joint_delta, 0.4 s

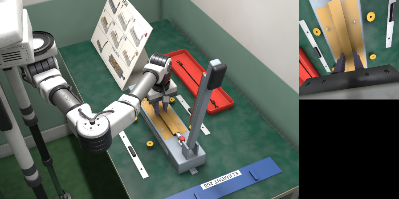R joints 75 89 -91 124 -91 90 -51, 631 -90 76, 0 1 -100, -99 -16 0, 24. Torso joints 575. Base. Camera 359 -1028 1055, 17 71 -69, 96 -27 -3

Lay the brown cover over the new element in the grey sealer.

R500501501501501500501511
